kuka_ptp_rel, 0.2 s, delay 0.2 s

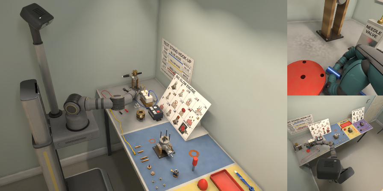R joints 28 86 68 85 -66 23 22, 538 274 -2, -26 45 -86, 86 50 0, 3, tips 15 27 90, 15 48 92, 5 36 56. Torso joints 574. Base. Camera -25 -1198 1108, 34 75 -57, 92 -40 2

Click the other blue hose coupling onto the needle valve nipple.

PTP_REL {A1 1.39, A2 -4.91, A3 0.93, A4 3.51, A5 0.47, A6 1.24, A7 1.61}
GRIP(0.3)
SET_thumb({thumb_x 1.0, thumb_y 6.2, thumb_z -3.9})
SET_index({index_x 2.0, index_y -6.3, index_z -4.0})
SET_middle({middle_x 0.0, middle_y 0.9, middle_z -1.9})
